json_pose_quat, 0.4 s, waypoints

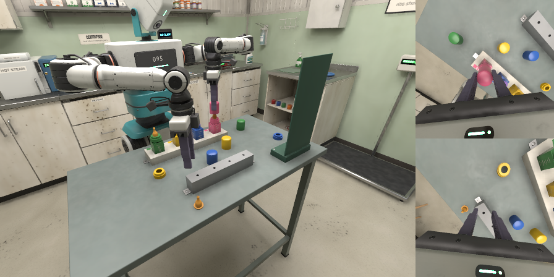R 563 -151 114, 4 3 -100, -67 74 0, 41. L 357 151 171, 0 0 -100, 66 -75 0, 42. Base. Camera 1004 -438 485, -67 56 -49, 65 76 -3
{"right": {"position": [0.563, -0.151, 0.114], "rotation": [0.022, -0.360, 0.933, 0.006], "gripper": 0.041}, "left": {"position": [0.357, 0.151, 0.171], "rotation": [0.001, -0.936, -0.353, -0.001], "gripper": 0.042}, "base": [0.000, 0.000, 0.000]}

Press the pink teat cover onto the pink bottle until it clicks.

{"right": {"position": [0.639, -0.183, 0.073], "rotation": [0.032, -0.248, 0.968, 0.005]}, "left": {"position": [0.357, 0.150, 0.151], "rotation": [-0.001, -0.935, -0.354, 0.000], "gripper": 0.032}}
